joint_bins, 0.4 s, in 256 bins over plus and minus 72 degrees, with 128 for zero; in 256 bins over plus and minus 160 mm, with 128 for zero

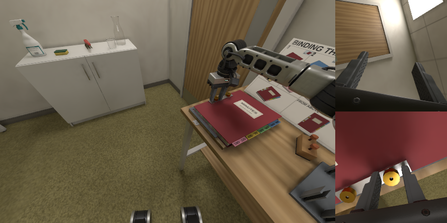R joints 81 39 -79 72 -98 94 -157, 547 -260 64, 0 0 -100, -15 99 0, 33. L joints 84 117 -93 126 63 52 -65, 352 383 389, 65 -43 62, -58 25 78, 70. Torso joints 337. Base. Camera 121 -5 413, 71 -4 -71, -6 -100 0

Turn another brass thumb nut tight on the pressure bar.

128 128 128 128 128 128 123 1 128 128 128 128 128 128 128 163 128 128 128 128
